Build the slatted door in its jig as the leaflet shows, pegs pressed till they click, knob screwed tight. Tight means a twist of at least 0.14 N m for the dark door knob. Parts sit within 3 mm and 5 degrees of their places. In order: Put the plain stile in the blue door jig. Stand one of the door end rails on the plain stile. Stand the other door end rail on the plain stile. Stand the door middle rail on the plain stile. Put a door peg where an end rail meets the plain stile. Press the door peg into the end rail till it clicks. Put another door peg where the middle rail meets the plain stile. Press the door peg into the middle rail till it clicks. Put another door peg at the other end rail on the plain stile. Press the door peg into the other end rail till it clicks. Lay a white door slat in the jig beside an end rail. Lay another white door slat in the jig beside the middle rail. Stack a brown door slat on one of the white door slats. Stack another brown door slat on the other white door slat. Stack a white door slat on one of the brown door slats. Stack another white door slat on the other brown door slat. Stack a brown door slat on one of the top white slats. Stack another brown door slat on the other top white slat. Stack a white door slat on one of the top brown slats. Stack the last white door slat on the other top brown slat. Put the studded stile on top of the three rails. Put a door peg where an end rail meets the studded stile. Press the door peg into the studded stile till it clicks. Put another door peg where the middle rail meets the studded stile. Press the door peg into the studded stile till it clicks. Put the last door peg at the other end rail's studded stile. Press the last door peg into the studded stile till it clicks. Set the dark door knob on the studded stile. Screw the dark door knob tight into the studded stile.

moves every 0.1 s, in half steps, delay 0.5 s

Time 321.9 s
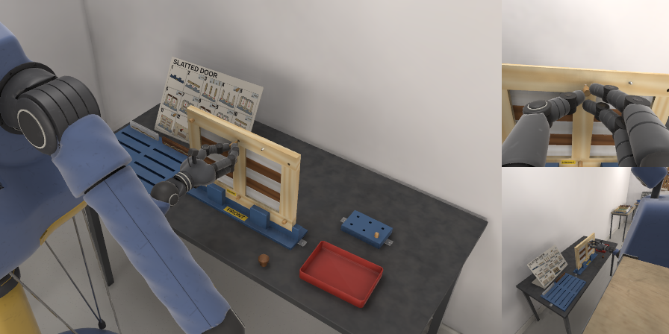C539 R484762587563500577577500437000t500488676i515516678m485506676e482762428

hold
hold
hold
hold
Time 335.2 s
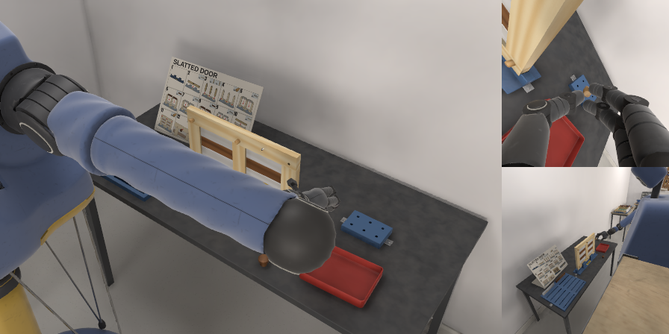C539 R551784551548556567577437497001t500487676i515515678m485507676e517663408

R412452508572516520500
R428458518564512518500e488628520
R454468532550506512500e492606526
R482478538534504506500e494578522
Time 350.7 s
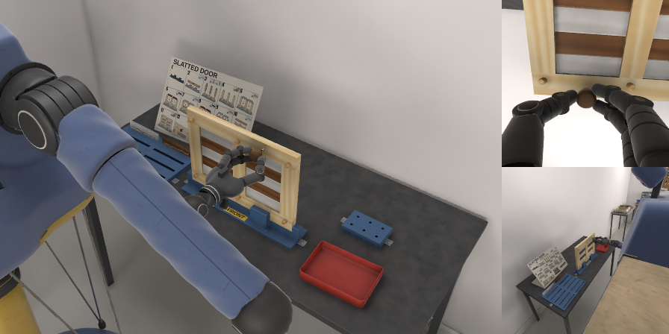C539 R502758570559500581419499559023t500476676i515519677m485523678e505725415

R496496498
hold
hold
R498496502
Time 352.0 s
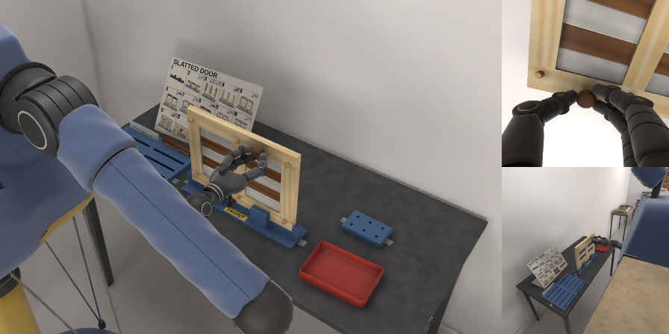C539 R504758574558499581424536555023t500476676i515519677m485523678e505725416

R496496500
R494496494
R490498492
R490498490500500498500
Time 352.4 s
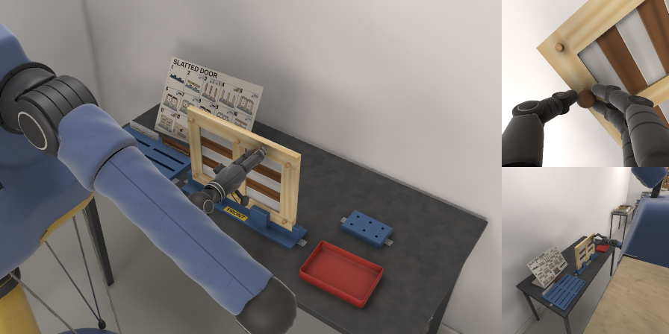C539 R505758574557500582454583532023t500476676i515519677m485523678e507723416

R490498492
hold
hold
hold
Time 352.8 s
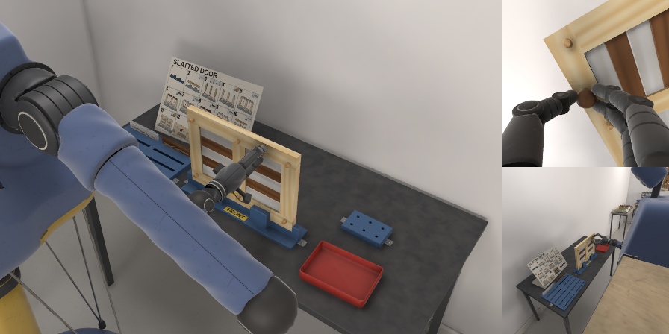C539 R505757574558501582458586529023t500476676i515519677m485523678e507723416

R500498506500504500500i500494498m500488496
R504498510504508504500
R502498508524508530500
R500498502546504560500
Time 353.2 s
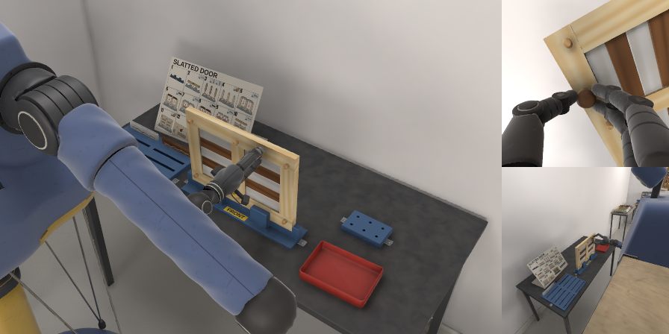C539 R504758573558500582459586529023t500476676i515519678m485523678e507723416

R498498500558502576500
R498498500560500578500t500511496i500495498m500489496e504492498
R496500500562500578500
R496498500562502578500
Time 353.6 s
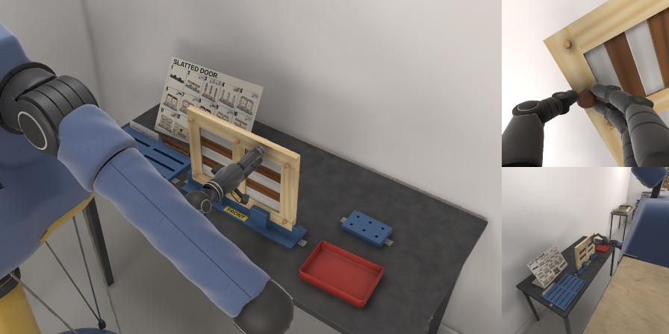C539 R505758574561500579453580536023t500476676i515519678m485523678e505728417

R494498500560502580500e502496500
R496498502560500580500
R496498502562500578500
R496498500562502578500
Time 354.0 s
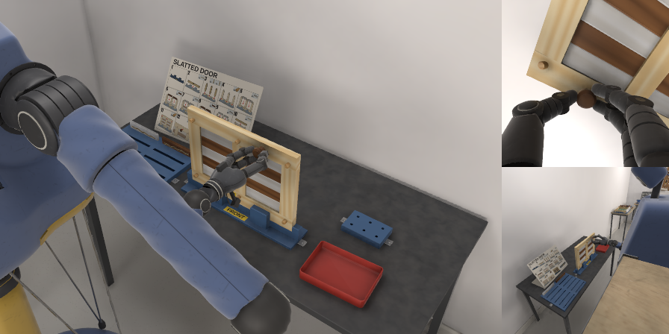C539 R505758574561500579423523559023t500476676i515520677m485523678e504728417

R494496500560502578500
R496496502560500578500e504490498
R496496502562500580500
R496496500562500580500
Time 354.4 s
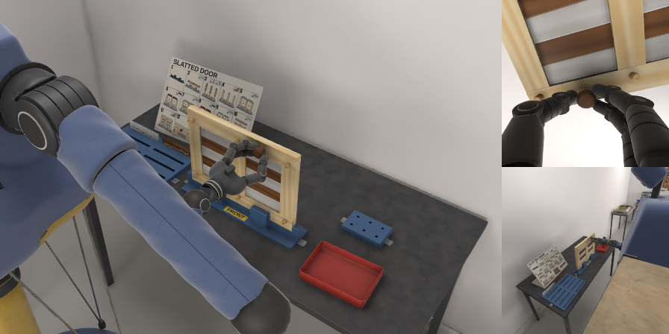C539 R505758575561501579430453554023t500476676i515520677m485523677e504729417

R496496500560500578500e502492496
R496496500560500578500
R496496500562502580500
R496494500562502580500e504492498
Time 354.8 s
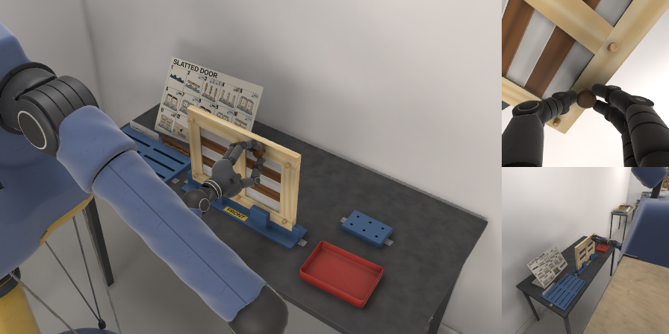C539 R504758575561501579472406522023t500476676i515520677m485523677e503730417

R496494500560500578500
R498496500560500578500
R498496498562500578500
R498496498562502578500e504492496
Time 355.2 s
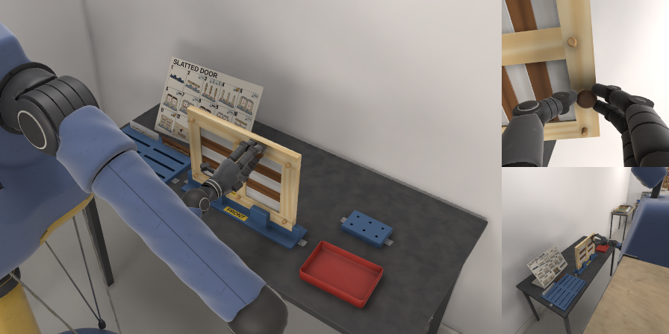C539 R504758575561501579529406479023t500476676i515520677m485523677e502731417

R498496498562502578500
R500496500562500578500
R500496498562500578500
R500496498560500580500e506486496
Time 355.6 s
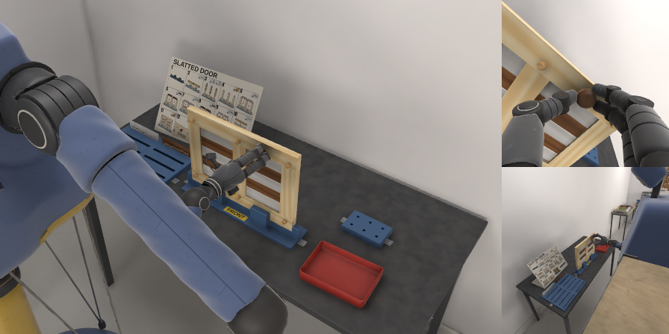C539 R504757575561501579567445450023t500476676i515520677m485523677e503730416

R498498498560502580500
R498498498550502564500
R498498498528500534500
R498498500508500510500
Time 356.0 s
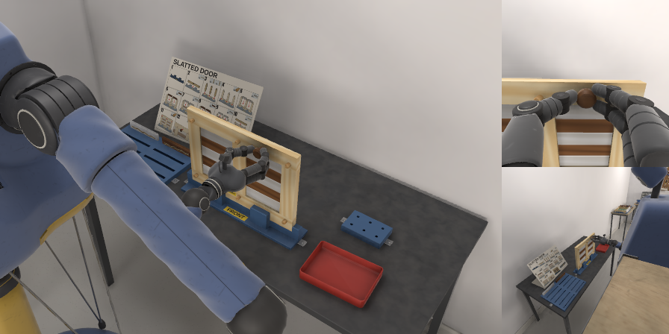C539 R504757575561500580577523441023t500476676i515520677m485523677e502730416

hold
hold
R496498500500500500500t500508497i500496499m500491497
Rt500503499i500499500m500496499
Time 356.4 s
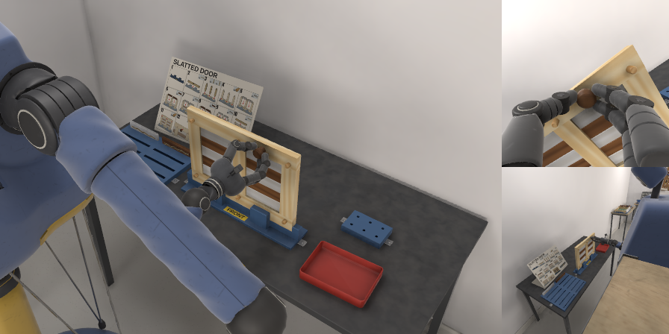C539 R505757574561500580556571457023t500476676i515520677m485523677e502730415

Rt500499500i500501500m500501500
Rt500498500i500502500m500502500
Rt500498500i500503500m500503500
hold
R498496500498500496500m500501500
R496496500478500472500
R496498500454500442500e508490502
R494498500442500424500
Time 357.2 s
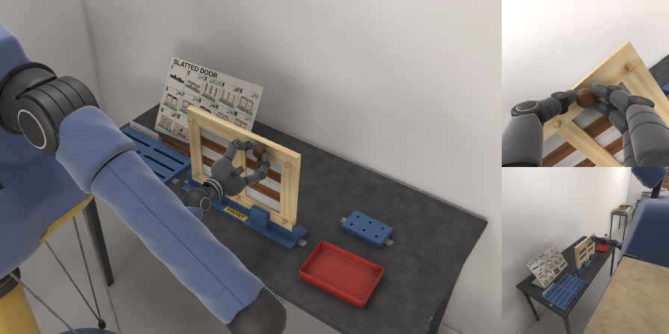C539 R505757575561501579556571457028t500473676i515522678m485525678e502730415

R496498502440498420500
R496498502438498420500
R496498500438500420500e506492502
R494498500440500422500
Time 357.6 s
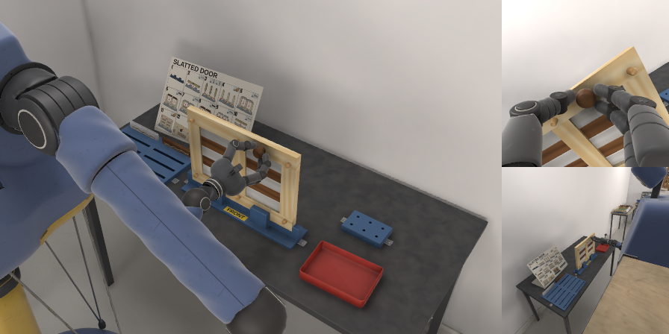C539 R505757575561501579568551447029t500473676i515523678m485526678e502730416

R496498502440500422500
R496500500438500422500
R496500500438498420500
R496500500438498420500e508488500
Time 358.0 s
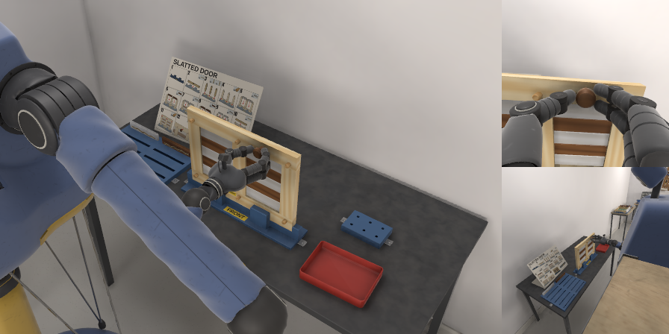C539 R504757575561501580579490440029t500473676i515523678m485526678e503730416

R498500500440500422500
R498500500440500422500i500502500
R496500498438500422500i500503500
R496498498438498420500e508486500
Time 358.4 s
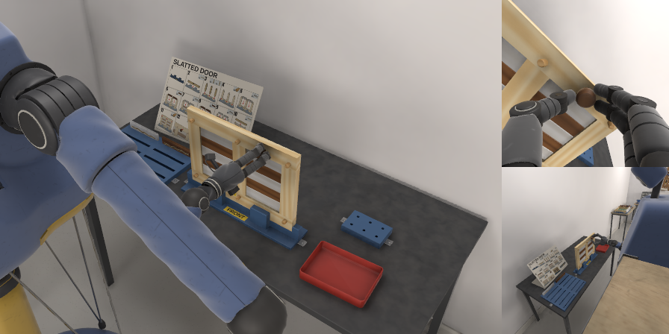C539 R504758575561501579549421463029t500473676i515523678m485526678e502730416

R498498498438498420500t500499500i500502500
R500498498440500420500m500501500
R500498498440500422500
R498496500440500422500i500501500e508488502
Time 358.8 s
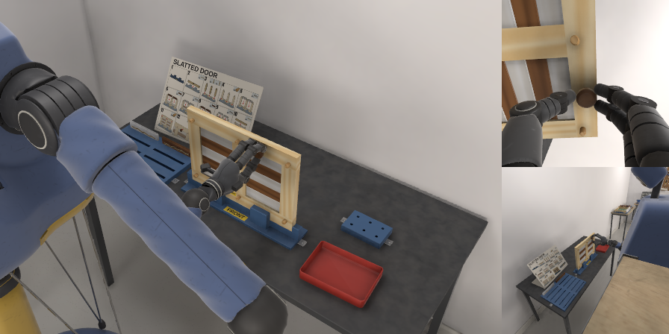C539 R504758575561501579503400499030t500473676i515524678m485526678e503731417

R498496500438500422500
R500496498438500420500
R498498498438500420500
R498496498440498422500
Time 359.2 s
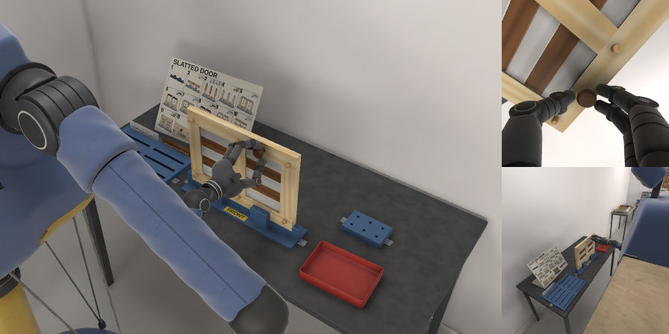C539 R504758575561500579450423539032t500472676i515526678m485527678e503730417

R498494498440498422500e510484502
R498494498440500420500
R498496500440500420500
R498496500438500422500
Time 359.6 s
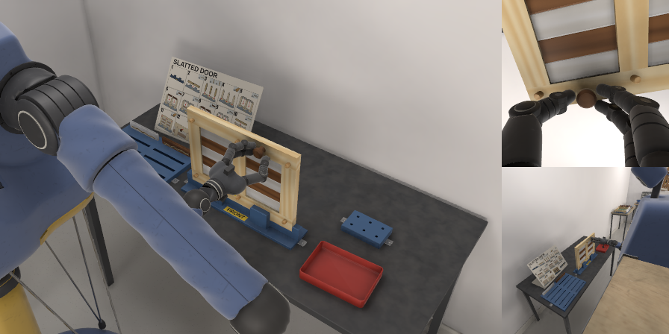C539 R505758574561501579421493561033t500472676i515527678m485527678e504729417

R498494500438500422500
R496494500440500420500e510488500
R496496500440498420500
R496496500440500422500t500501500i500499500m500499500
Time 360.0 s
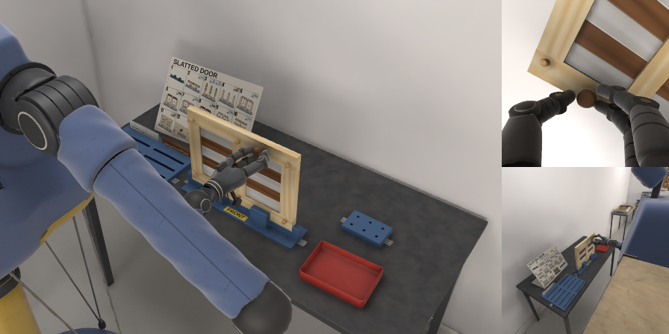C539 R505758574561500579437560548033t500472676i515527678m485527678e505728417

R496496500456500444500t500504500i500496500m500496500
R496496500480500474500
Rt500504500i500496500m500496500
Rt500499500i500496500m500501500
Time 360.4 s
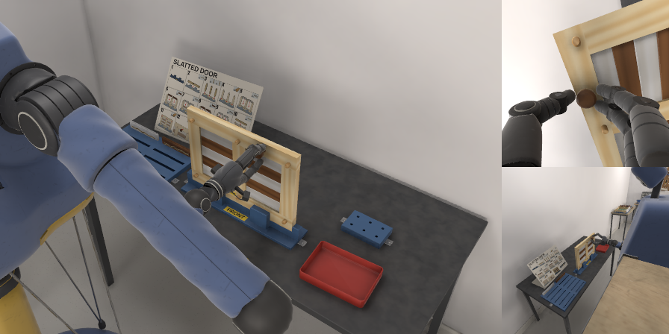C539 R505757574561500579477596517033t500472676i515527678m485527678e505728418

Ri500496500
Ri500496500
Ri500496500
Rt500501500i500501500
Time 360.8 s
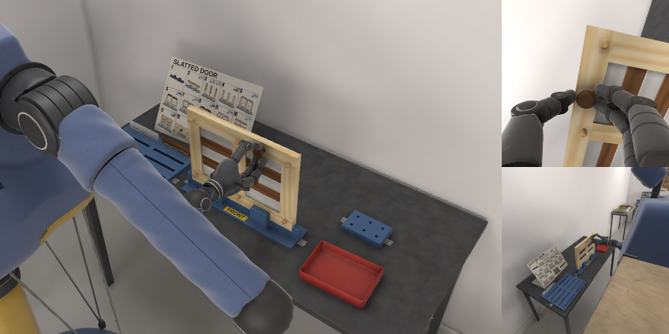C539 R505757574561501579509599492028t500474677i515524678m485525678e505727418

Rt500504499i500498499m500497499
Rt500506499i500497499m500496499
hold
Rt500505498i500496499m500496499
Rt500506498i500495498m500495499
Rt500507498i500494498m500494499
Rt500507498
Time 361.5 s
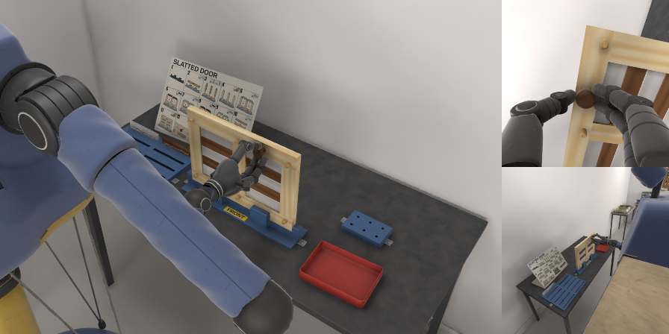C539 R505757574561501579509599492025t500475676i515520678m485525678e505728418

R496498500518500522500
R496498500542500554500t500508498
R496500500558500574500i500494498m500494498e504492498
R498500498562500578500t500509497i500493498m500493498
R498500500562502580500t500510497i500492498m500492498
R496498500560500580500t500511496
R496498500560500580500m500491497
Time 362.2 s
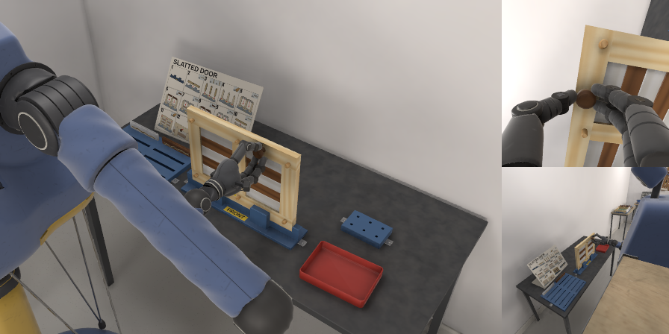C539 R505757574561500579498600501024t500475676i515519677m485524678e505728418

R496498500562502578500e504494498
R496498500562502580500
R496498500562502580500
R496498500562500580500
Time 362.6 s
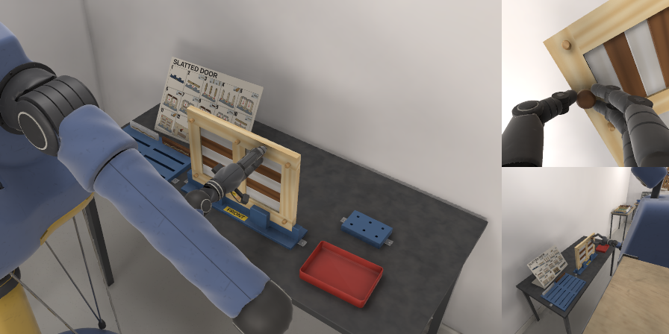C539 R505758574561500579452580537023t500475676i515518677m485524678e505728418

R494498502562500578500
R496496502562502578500e502498500
R496496502562502580500
R496496502562500580500
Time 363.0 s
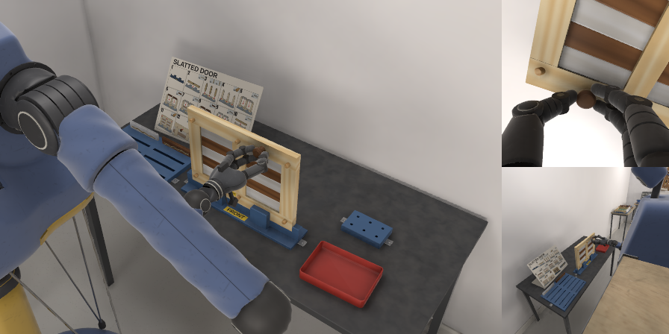C539 R505758574561501579422520560023t500476676i515518678m485524678e505728418

R496496500562500580500
R496496500562502578500e504496496
R494496500562502578500
R494496500562500580500
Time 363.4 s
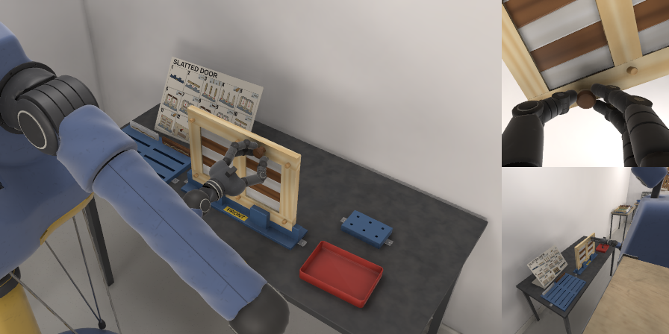C539 R505758575561501579432450553023t500476676i515518678m485524678e504729417

R496496500562500580500
R498496500560500580500e504488498
R496496500560500580500
R498496500562500580500
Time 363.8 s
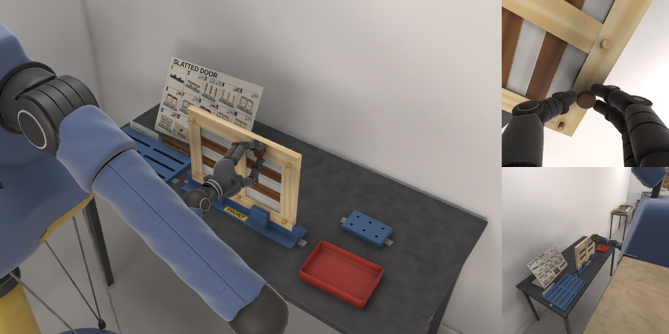C539 R504758575561501579476405519023t500476676i515518678m485524678e503730417

R498496498562502580500e502492496
R498496498562502580500
R500498498560500578500
R498498498560500578500
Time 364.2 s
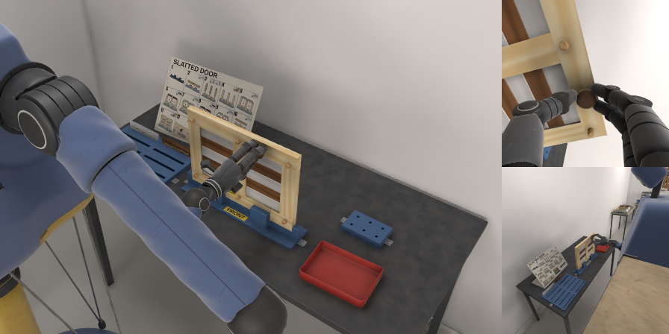C539 R504758575561501579532409476023t500476676i515518678m485524678e503730417

R500498498560502578500e508490498
R500498500560502578500
R500498500560500576500
R498498498558500576500
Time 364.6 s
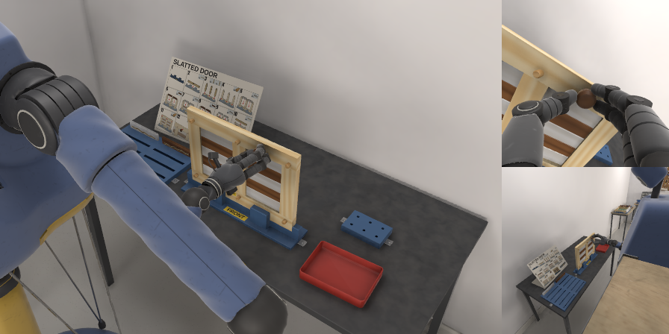C539 R504757575561501579575467443023t500476676i515518678m485524678e503730416

R498498498550500566500
R498498500528500538500
hold
R496498500
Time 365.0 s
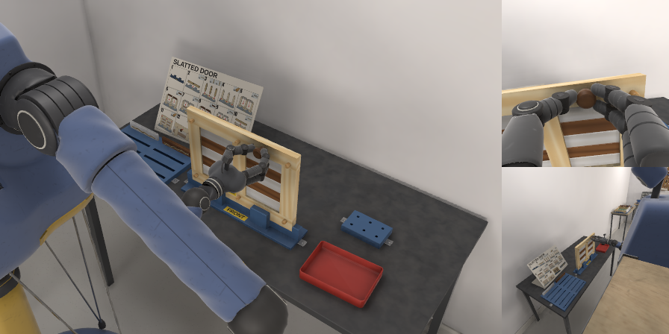C539 R505757575561501579576528442023t500476676i515518678m485524678e503730416

hold
Rt500506498i500496498m500495498
Rt500501500i500499500m500499500
Rt500499500i500501500m500501500
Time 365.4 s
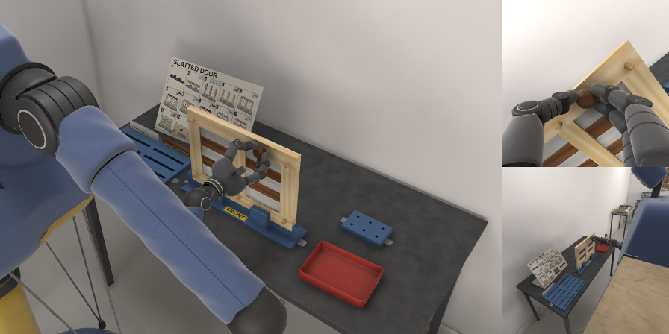C539 R505757575560501580553574459023t500476676i515518678m485524678e502729415

Rt500498500i500503500m500503500
Rt500497500i500503500m500503500
hold
Ri500501500m500500499
Rt500501500m500499500
R496496500492500488500
R496498500470500458500
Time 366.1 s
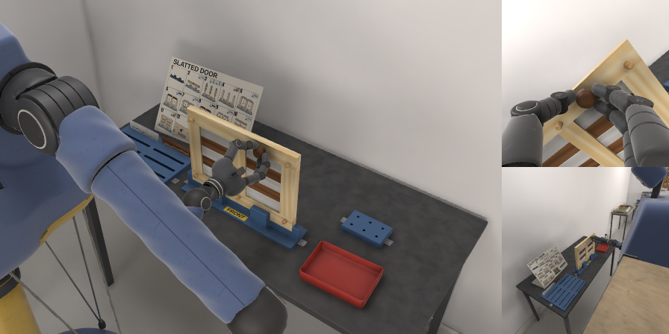C539 R505757575560501580553574459027t500473676i515521678m485526678e502729415

R496498500448500432500e506494504
R496498500440500422500
R496496502440500422500
R494498502440500422500
R494498500438500420500e506492502
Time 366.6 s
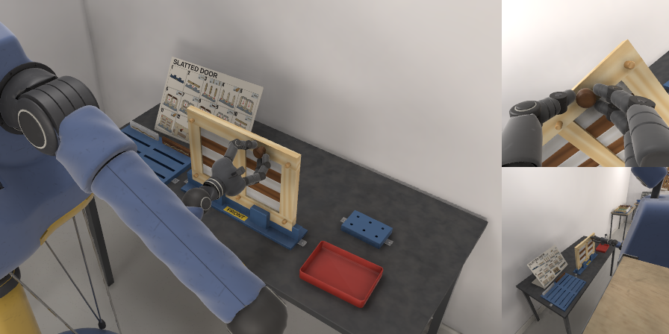C539 R505757575560501580557569456029t500473676i515522678m485526678e502730415

R496500500438498420500
R498498502438498420500
R496500500440500422500
R496500500440500422500
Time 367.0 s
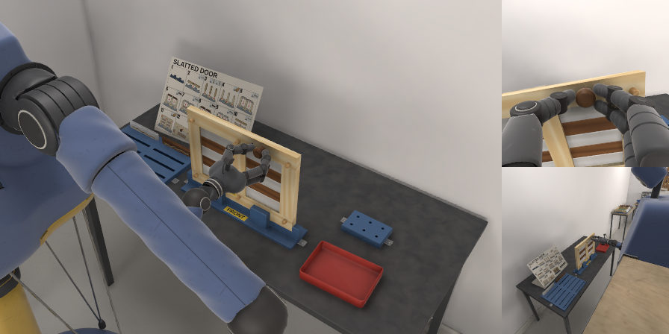C539 R505757575561501579579507439029t500473677i515522678m485526678e502730416

R496500500438500422500e506494502
R496500500438500420500
R496500500438498420500
R498500498440498422500
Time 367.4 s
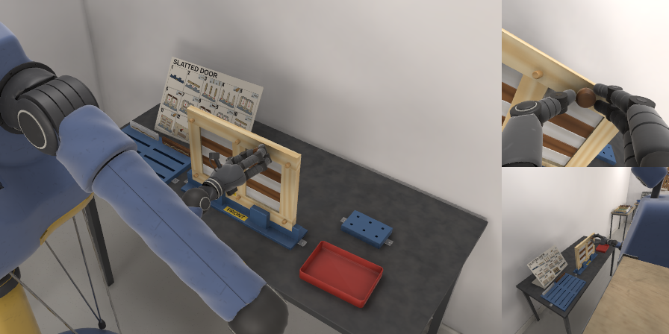C539 R504757575561501580563439453029t500473677i515522678m485526678e503730417

R498498498440500422500e508488498
R498498498438500420500
R498498500438500420500
R500498500440500422500
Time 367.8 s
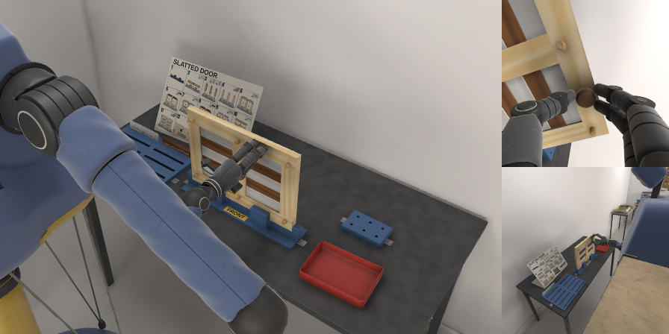C539 R504758575561501579515402489029t500473677i515522678m485526678e503731417

R500498498440500422500e508488500
R498496498438500420500
R498496498438500420500
R498496498440500422500
